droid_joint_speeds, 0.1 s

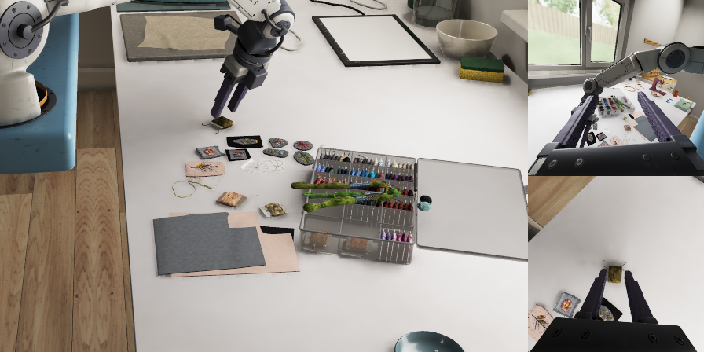R joints -46 83 45 35 51 80, 620 329 38, -25 38 -89, 83 55 0, 33. L joints 89 39 142 52 86 13, 474 298 324, 77 -63 -7, -61 -76 23, 80. Torso joints 741. Camera 408 -1076 708, 18 85 -50, 98 -18 4

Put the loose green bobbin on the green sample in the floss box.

[-0.03, 0.10, -0.18, -0.03, 0.05, 0.09, 0.59, 0.00, 0.00, 0.00, 0.00, 0.00, 0.00, 0.00, 0.000]
